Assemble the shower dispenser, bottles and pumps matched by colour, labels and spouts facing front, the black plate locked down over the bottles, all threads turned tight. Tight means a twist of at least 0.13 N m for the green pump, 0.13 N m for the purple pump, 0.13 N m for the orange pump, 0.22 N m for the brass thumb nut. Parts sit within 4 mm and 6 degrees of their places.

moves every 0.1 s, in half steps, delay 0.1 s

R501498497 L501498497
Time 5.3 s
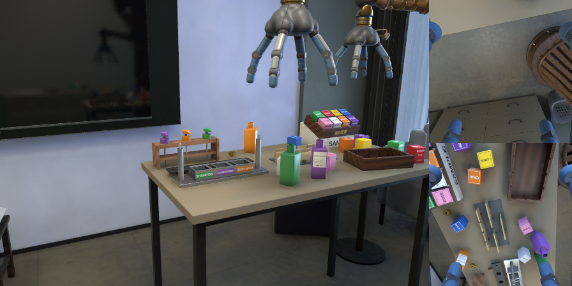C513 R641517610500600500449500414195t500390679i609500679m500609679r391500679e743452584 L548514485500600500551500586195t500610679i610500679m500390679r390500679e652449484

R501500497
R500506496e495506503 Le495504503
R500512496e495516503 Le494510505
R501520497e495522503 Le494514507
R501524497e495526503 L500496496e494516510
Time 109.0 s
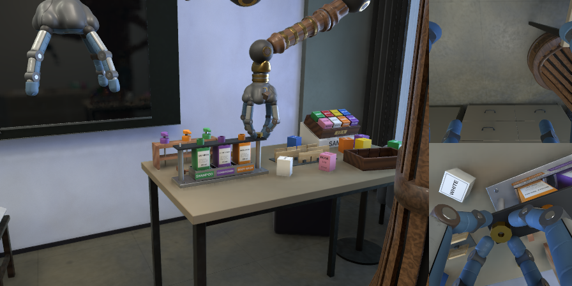C513 R539567566500600500418500557038t500471679i529500679m500529679r472500679e625445596 L420514450500600500534500594195t500610679i610500679m500390679r390500679e519456480

R501496497499392498500e420424537
R503498496499392498500
R501498497500392500500e409428523
R501498497500390500500
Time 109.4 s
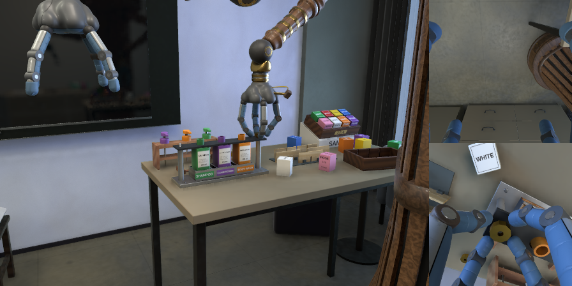C513 R539567566500600500405500468038t500471679i529500679m500529679r472500679e604425606 L420514450500600500534500594195t500610679i610500679m500390679r390500679e519456480

R501496497499394498500
R501498497499402498500e437458503
R501498497500406500500e473486499
R504498498500406500500e491496500
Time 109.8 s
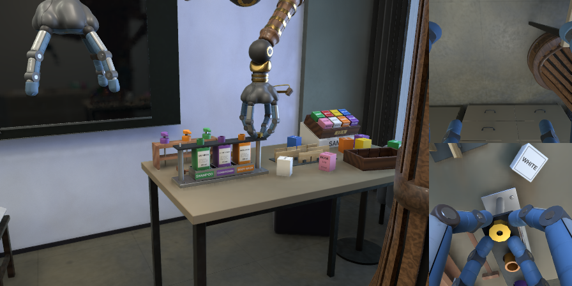C513 R539566566500600500448500415038t500471679i529500679m500529679r472500679e592416607 L420514450500600500534500594195t500610679i610500679m500390679r390500679e519456480

R503496496500406500500e496498500
R503498496500406500500e497502499
R500498496500404500500e497504499
R501498497500404500500e497502499 L500500496
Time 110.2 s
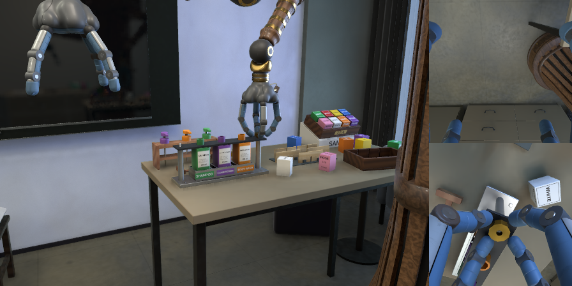C513 R539566566500600500517500401038t500471679i529500679m500529679r472500679e591415607 L420513450500600500534500594195t500610679i610500679m500390679r390500679e520456480

R501498497500406500500e497502499
R501498497500406500500e497502499
R501498497500406500500e495504498
R501498497500408500500e496500500
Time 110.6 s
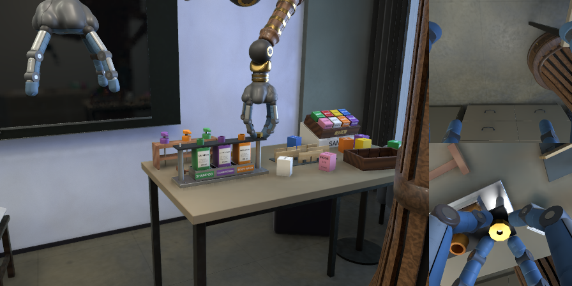C513 R539566566500600500583500445038t500471679i529500679m500529679r472500679e591415607 L420514450500600500534500594195t500610679i610500679m500390679r390500679e519456480

R501498497500418500500e495504498
R501498497500434500500t500503500i498500500m500498500r503500500e497502499
R501498497500456500500t500505500i496500500m500495500r505500500e497502499
R503498496500478500500t500505500i496500500
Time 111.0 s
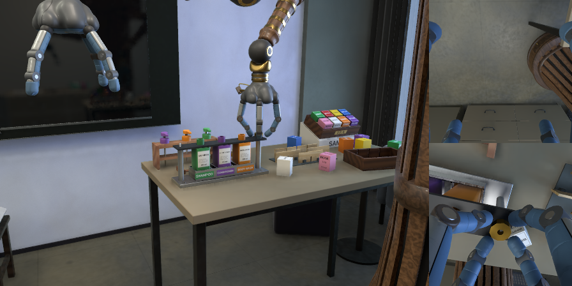C513 R539566566501600500600499494037t500472679i528500679m500528679r472500679e591416607 L420513450500600500534500594195t500610679i610500679m500390679r390500679e519456480

R501498497501492502500t500505500i495500500m500495500r505500500
Rt500501500i495500500m500495500r505500500
R503498496500500500500t500499500i498500500m500495500r505500500
Rt500505498i495500497m500495497r505499497
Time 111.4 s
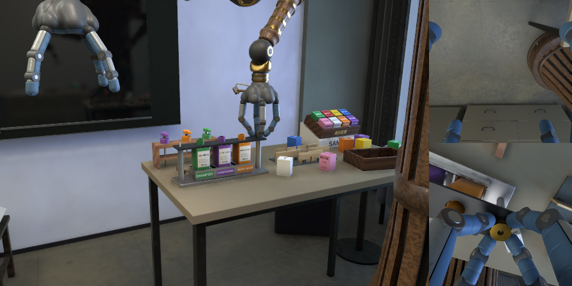C513 R539566566500600500600500505028t500476679i524500679m500523679r477501679e591415607 L420514450500600500534500594195t500610679i610500679m500390679r390500679e519456480

Rt500512495i487500493m500488493r513500493
R500500496500502500500t500517491i478500487m500480488r521500487
R501498497500508500500t500522487i470500481m500472482r529500481e513514499
R501498497500518500500t500522487i470500481m499471481e539528499
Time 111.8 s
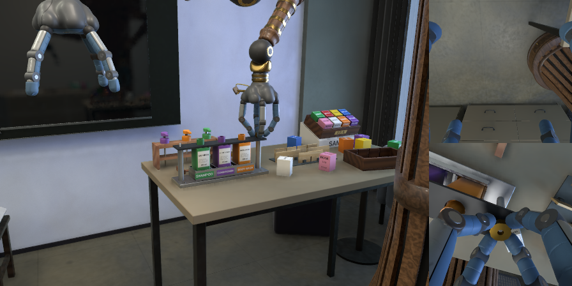C513 R539566566500600500600500504025t500477679i523500678m501522678r479500679e591416607 L420514450500600500534500594195t500610679i610500679m500390679r390500679e519456480

R503498496500540500500r529499481e583562492
R503498496500560500500e620598477
R503498496500570500500e612602465
R503496496502572499500
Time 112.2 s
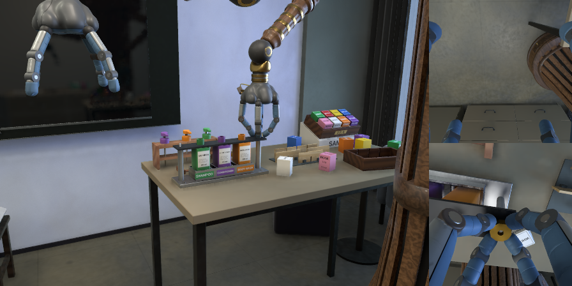C513 R539567566500600499597499476023t500478678i523500678m500521678r479500678e609429605 L420514450500600500534500594195t500610679i610500679m500390679r390500679e520456480

R503498496502576499500e554562468
R503498496502580499500
R503498496502580499500
R503500496502578499500
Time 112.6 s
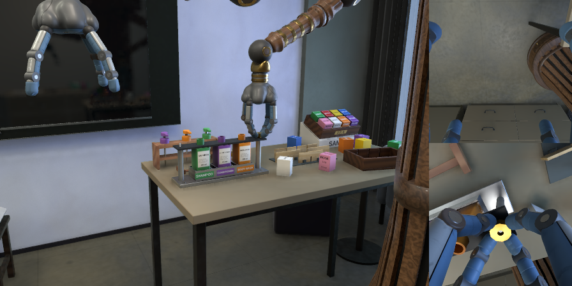C513 R539567566500600499569499427023t500478678i522501678m500521678r479500678e623444597 L420514450500600500534500594195t500610679i610500679m500390679r390500679e519456480

R503500496500578500500e540560457
R503500496500578500500
R505500496502578499500
R505500496502578499500e522544461
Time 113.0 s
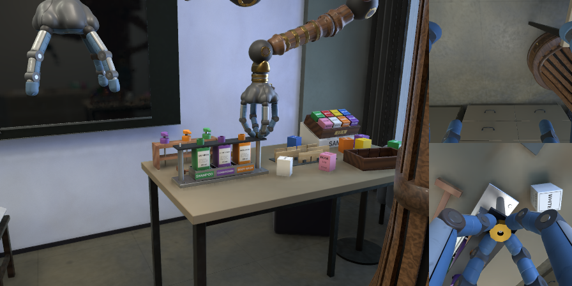C513 R539567566500600499517499401023t500478678i522501678m500521678r479500678e633456588 L420513450500600500534500594195t500610679i610500679m500390679r390500679e519456480

R503500496502578499500i472498483m502471482
R503500496500578500500
R505500496500578500500
R505500496499576498500
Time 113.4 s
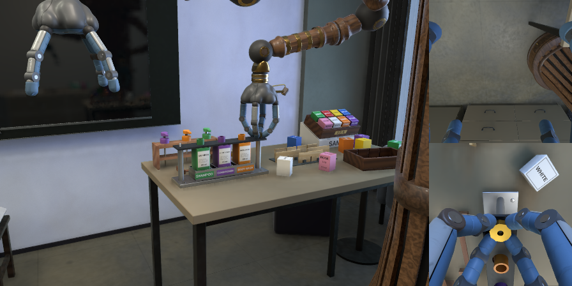C513 R539567566500600500459500409023t500478678i522500678m500521678r479500678e638466578 L420514450500600500534500594195t500610679i610500679m500390679r390500679e519456480

R505500496501576497500e505538460
R505500496502578499500e499516483
R504500494500578500500e497506495
R504500494499578498500i471501481m497471481r529496481e495502503
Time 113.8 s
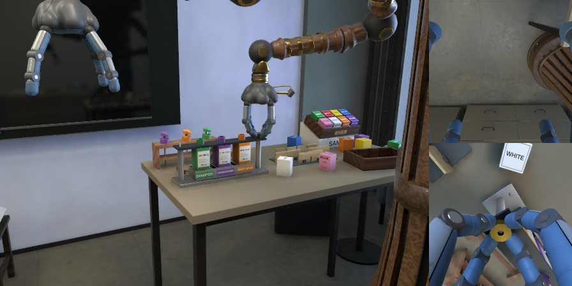C513 R539567567500600500415500447024t500478678i523498678m502521678r479502678e641474570 L420514450500600500534500594195t500610679i610500679m500390679r390500679e519456480

R504500494499580498500i470503482r528495482e494502501
R504500494500580500500e496502500
R503498492500580500500i470505481m493471481r527493482e495498504
R503498492500578500500i470507481m491471481r526491483e496506495
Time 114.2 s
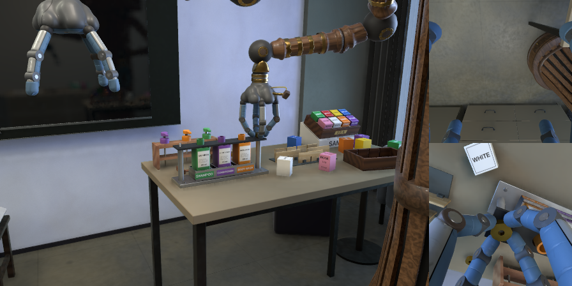C513 R539567567500600500400500502024t500478678i523496678m506521678r481505677e641474570 L420513450500600500534500594195t500610679i610500679m500390679r390500679e519456480

R504498494502562499500i471510481m489471481r528486482e497508493
R503498496500542500500i472512482m487471481r528482482e495500503
R502498495500530500500i473514483m485471482r527480482e494498505
R503498496500526500500
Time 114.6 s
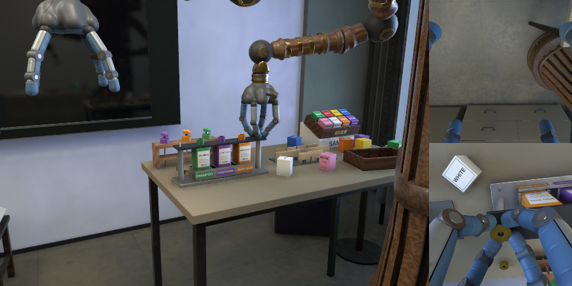C513 R539567566500600500411500546023t500478678i521494677m507521678r480509677e641474569 L420514450500600500534500594195t500610679i610500679m500390679r390500679e519456480

R505498496500526500500t501521487i473513482r529481480e496500502
R505498496500528500500t501521487i474513483m488471481r530480480e494492511
R505498497500546500500e494492510
R505498496500566500500e497506495
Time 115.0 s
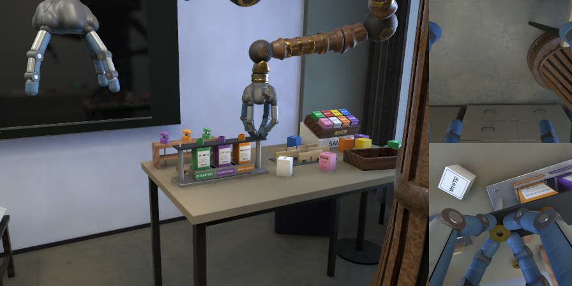C513 R539567566500600500424500565023t500478678i521499677m504521678r478506678e641473570 L420514450500600500534500594195t500610679i610500679m500390679r390500679e519456480

R505498496500560500500t501521487i474511483m487471481r530479479e497508493
R505498496500542500500e495500503
R503498496499530498500t501521487m486471480r530487480e493498503
R501498497500494500500e495504498
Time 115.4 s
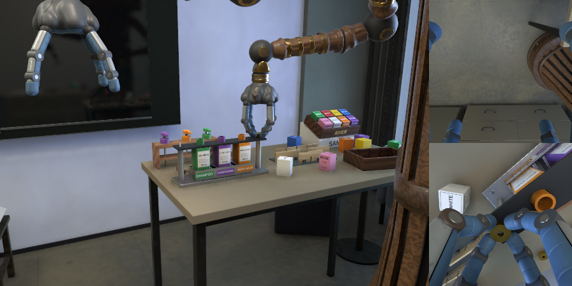C513 R539567566500600500451500587023t500479678i521499677m504521678r478499678e641474570 L420513450500600500534500594195t500610679i610500679m500390679r390500679e519456480

hold
Rt501521488m486471481
hold
Rt501521488i474510484r530490480
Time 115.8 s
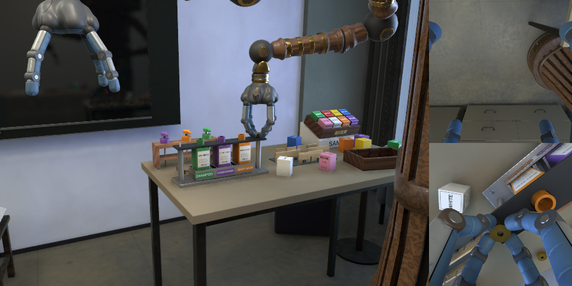C513 R539567566500600500447500585023t500479678i521501677m500522678r478498678e641474570 L420513450500600500534500594195t500610679i610500679m500390679r390500679e519456480

R503498496500502500500t501515492i481504489m494478487r523495487
R503496496500498500500t500505498i494502497m498493497r507498497
R503494496500494500500t500499500i501500500m501500500r499500500
R501492497t500499500m500501500
R501488497500502500500t500498499i501500499m500501499r499499499
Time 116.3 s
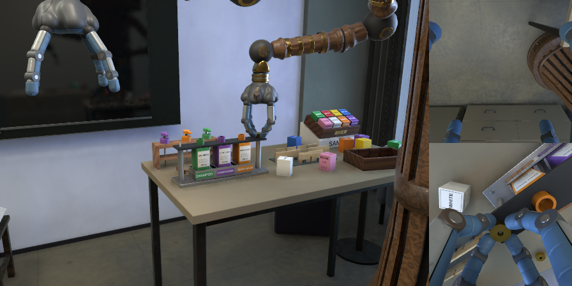C513 R539567566500600500445500583026t500477679i523500678m501523679r477499679e641473570 L420514450500600500534500594195t500610679i610500679m500390679r390500679e519456480

R501484497500500500500t500498499i501501499m499501499r498499499
R503484496502496499500t500494500i506500500m499506500r494500500
R501490497502496499500t500494500i507500501m500507500r493501500
R501496497
